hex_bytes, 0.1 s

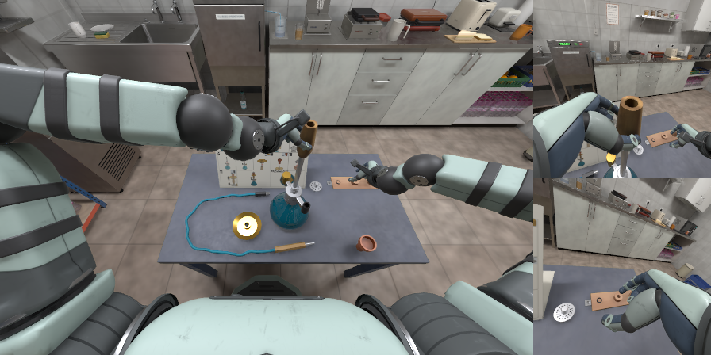R 317 519 374, -30 91 29, 68 -1 73, 28, tips 13 11 104, 13 68 105, 5 36 62, -8 34 55. L 94 300 323, 77 64 7, 10 -1 -99, 21, tips 13 -15 104, 13 -61 105, 5 -38 53, -9 -36 47. Base. Head 0 55. Camera 1459, 0 82 57, 100 0 0

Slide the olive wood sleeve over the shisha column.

800800800800800800A75800800800800800800800800800800800800800800800800800800EBF800800800800800800800800800800800800800800800800800
